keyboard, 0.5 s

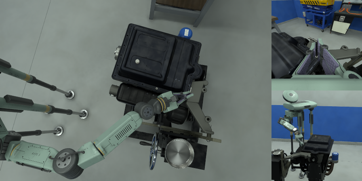R 250 872 128, 88 34 33, 35 0 -94, 4. Camera 1885, 0 99 17, 100 0 0

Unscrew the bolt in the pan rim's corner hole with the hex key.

> d1 q12 x4
